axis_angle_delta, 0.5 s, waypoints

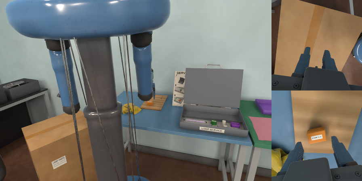R 472 -303 77, 0 -1 -100, -17 -99 1, 66. L 443 335 98, 30 9 -95, -71 -64 -28, 31. Base. Camera -852 -120 647, 94 -5 -35, -7 -100 -6

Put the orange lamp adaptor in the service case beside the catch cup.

right position: 0.0 -0.1 -2.2; rotation: 0.24 -0.11 0.96 1.5
left position: 0.0 0.0 0.0
base: 0.0 0.0 0.0
